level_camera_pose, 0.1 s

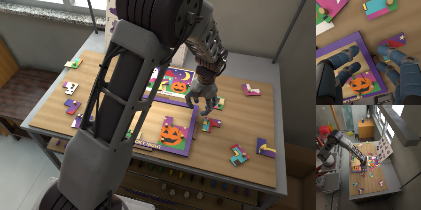R 158 713 565, -1 100 1, 79 1 -61, 32, tips 19 -24 147, 18 24 147, -18 24 147, -18 -24 146. Base. Camera 1677, -1 78 63, 100 1 0
R539678391499600501579501439032t500500500i500500500m500500500r500500500 B500500500

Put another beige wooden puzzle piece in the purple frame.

R554678399500600501579501439031
